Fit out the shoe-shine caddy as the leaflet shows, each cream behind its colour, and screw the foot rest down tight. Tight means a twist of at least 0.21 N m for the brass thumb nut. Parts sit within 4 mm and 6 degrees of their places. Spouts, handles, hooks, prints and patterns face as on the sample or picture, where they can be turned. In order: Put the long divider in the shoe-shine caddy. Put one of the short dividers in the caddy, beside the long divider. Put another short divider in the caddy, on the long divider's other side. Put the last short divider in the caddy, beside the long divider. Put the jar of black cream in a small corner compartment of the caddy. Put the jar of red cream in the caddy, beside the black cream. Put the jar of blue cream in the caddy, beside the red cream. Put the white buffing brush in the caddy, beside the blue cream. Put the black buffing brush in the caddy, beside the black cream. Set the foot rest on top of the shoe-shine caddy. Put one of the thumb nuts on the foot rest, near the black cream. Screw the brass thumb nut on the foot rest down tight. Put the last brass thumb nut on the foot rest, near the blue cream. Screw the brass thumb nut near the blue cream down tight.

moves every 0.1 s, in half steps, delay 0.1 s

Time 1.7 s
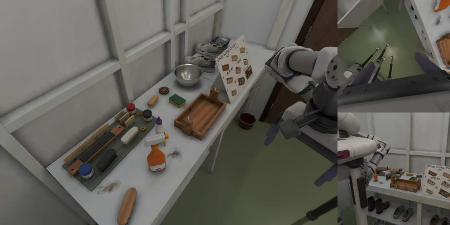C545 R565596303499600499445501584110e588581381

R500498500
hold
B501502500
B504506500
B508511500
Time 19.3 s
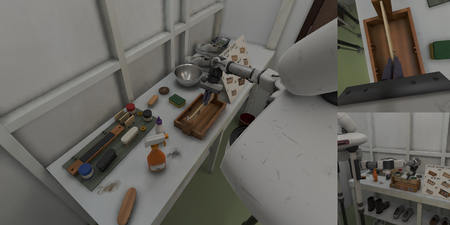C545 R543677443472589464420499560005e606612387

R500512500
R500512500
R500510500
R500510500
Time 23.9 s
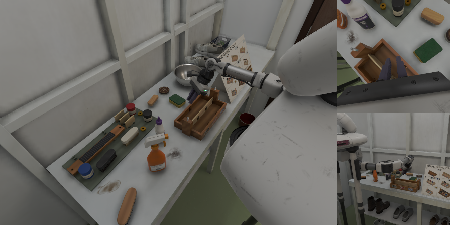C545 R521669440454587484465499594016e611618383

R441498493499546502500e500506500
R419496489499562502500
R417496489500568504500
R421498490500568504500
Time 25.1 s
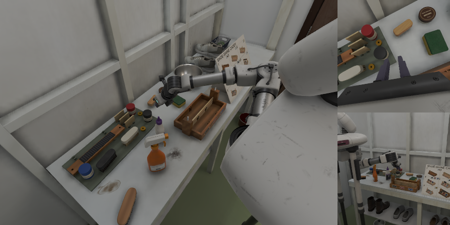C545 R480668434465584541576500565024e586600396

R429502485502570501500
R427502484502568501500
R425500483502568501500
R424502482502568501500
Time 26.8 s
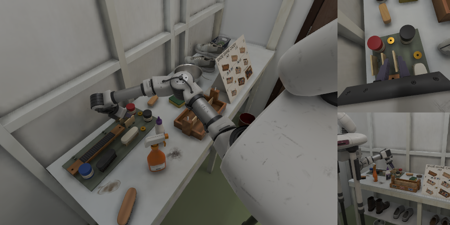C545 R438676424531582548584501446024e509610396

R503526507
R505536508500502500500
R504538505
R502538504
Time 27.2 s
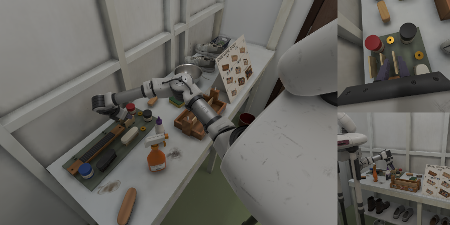C545 R439680425531582548583501444024e509612396

R502532504
R502526501
R500522500
R500512500
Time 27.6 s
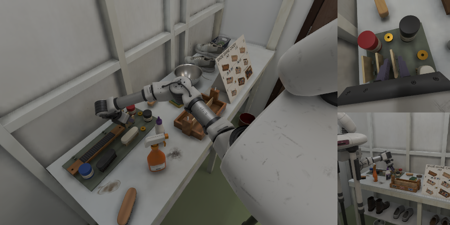C545 R439688426531582548583501444024e509616396

R500504500
hold
R500500500500500500476
hold
hold
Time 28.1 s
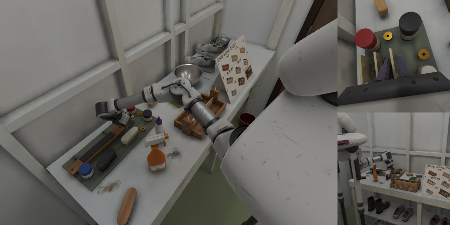C545 R439689426531582548583501444024e508617396

hold
hold
hold
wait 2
R500482500
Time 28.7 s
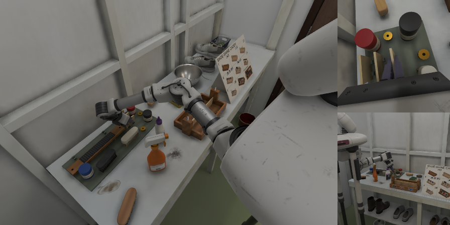C545 R439689426531582548583501444005e508617396

R500462500
R503442502500494500500
R514434504500488500500
R537434512500478500500
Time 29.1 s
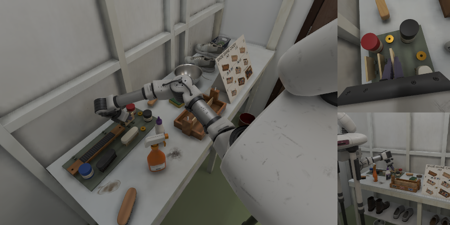C545 R439682426530582549584501446005e510613397

R562444518500470500500
R580460523500464500500
R591474525500460500500
R593484526500456500500
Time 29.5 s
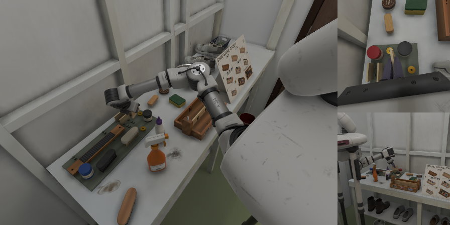C545 R451670429520582554593501464005e528602402

R594492525500454500500
R594496525500454500500
R596500524500452500500e653508484
R595500523500450500500e657528475
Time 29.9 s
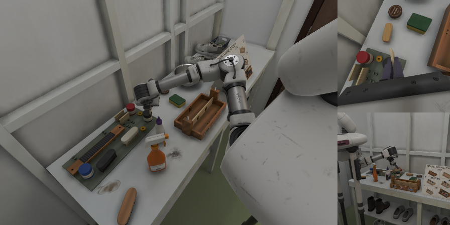C545 R469668434503581558600501493005e558595402

R595500526500452500500e650522459
R595500526500452500500
R595498523503452499500
R596500521503452499500
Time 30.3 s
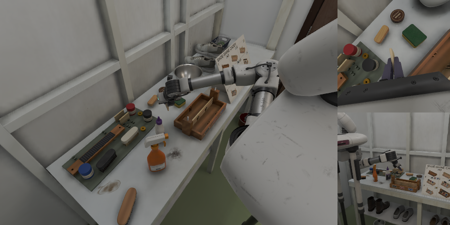C545 R490669439483582555596500529005e591599394

R596502521500454500500
R597504522500456500500
R596508521501458498500
R585518516501464498500
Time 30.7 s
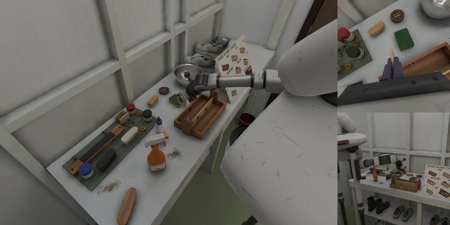C545 R513669445463581545578500563005e613600377

R570526514500472500500
R544530509500480500500
R523528505501486498500
R508524503
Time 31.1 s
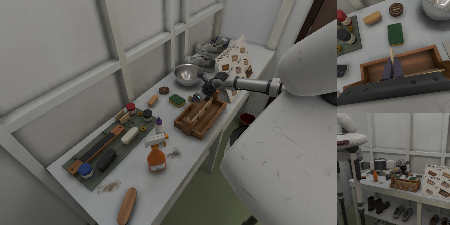C545 R528674448455581536563500578005e622608369

R502516501
R498508499
hold
R500500500500498500500
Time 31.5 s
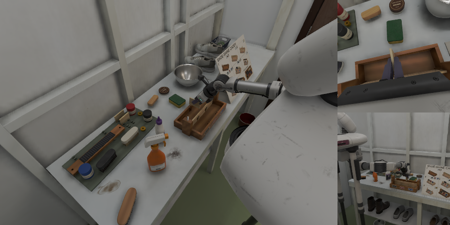C545 R529677448454582535560499580005e623610369

hold
hold
hold
R501502498
R503506495
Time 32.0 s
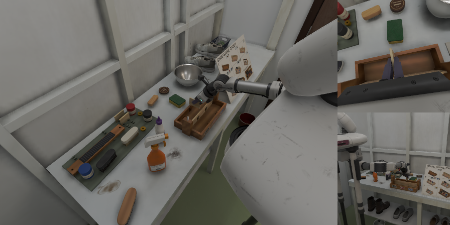C545 R529677448454582535560499580005e623611369

R506508494498500499500
R506510494
R505510496
R505510496
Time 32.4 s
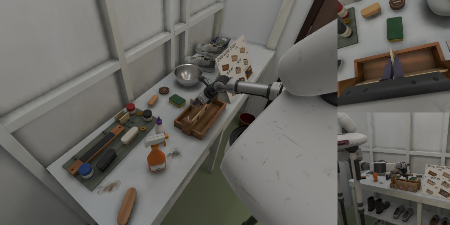C545 R530679447454582534560499580005e623611368

R504510498498498499500
R503512499
R500512500
R500512500
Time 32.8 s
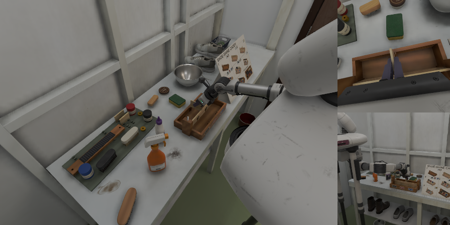C545 R530681446454582534559500581005e624612368

R500512500
R500512500
R498510499
R498510499
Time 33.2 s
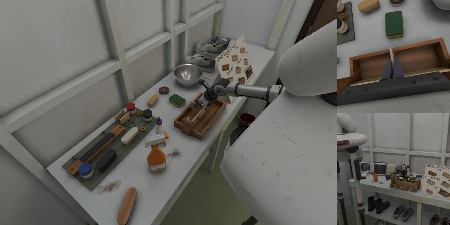C545 R531684446454582533559500581005e624613368

R500512500
R500512500
R500512500
R500512500
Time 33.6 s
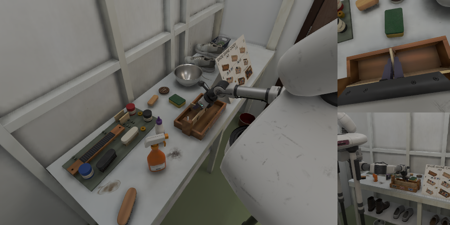C545 R531686446454582533559500581005e623615369

R500512500
R500510500
R501510498
R501508498
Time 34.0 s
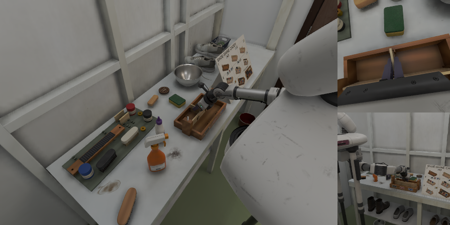C545 R530689446454582534559500581005e623616369

R500504500
hold
hold
R500500500500500500511
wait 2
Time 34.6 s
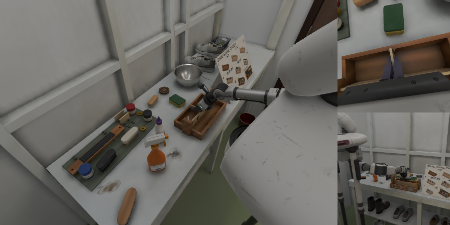C545 R531690446455583533559500581005e623616369

hold
hold
hold
hold
